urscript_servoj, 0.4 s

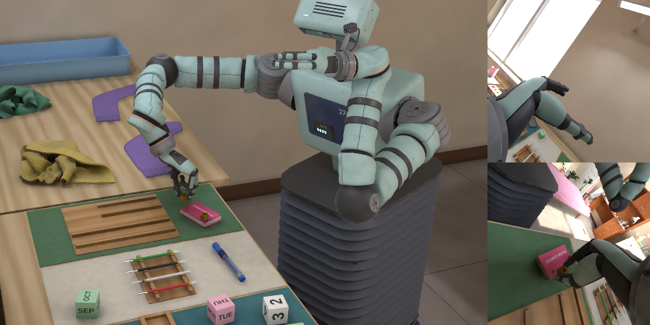R joints 89 69 -70 98 147 -80 -45, 515 -159 61, 2 -1 -100, -32 95 -1, 6, tips 13 26 104, 14 52 105, 6 38 53. L joints 85 24 -1 143 72 -137 162, 458 76 449, 53 -85 -1, -84 -51 -20, 81, tips 13 10 103, 18 -89 104, 3 -89 105. Torso joints 126. Base. Camera 1491 948 868, -66 -61 -44, -70 72 4
servoj([1.5601, 1.1986, -1.2222, 1.7045, 2.5668, -1.4034, -0.7847]) # right
rq_move(235) # right
set_thumb([0.013, 0.026, 0.104]) # right
set_index([0.014, 0.052, 0.105]) # right
set_middle([0.006, 0.038, 0.053]) # right
servoj([1.4905, 0.4153, -0.0141, 2.4980, 1.2505, -2.3878, 2.8227]) # left
rq_move(0) # left
set_thumb([0.013, 0.010, 0.103]) # left
set_index([0.018, -0.089, 0.104]) # left
set_middle([0.003, -0.089, 0.105]) # left
set_torso([0.126])
set_base([0.000, 0.000, 0.0000])

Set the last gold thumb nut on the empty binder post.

servoj([1.5452, 1.1791, -1.2293, 1.7036, 2.5603, -1.3970, -0.7811]) # right
rq_move(255) # right
set_thumb([0.014, 0.035, 0.101]) # right
set_index([0.015, 0.042, 0.102]) # right
servoj([1.4905, 0.4154, -0.0137, 2.4982, 1.2506, -2.3868, 2.8223]) # left
set_base([0.000, 0.000, 0.0003])
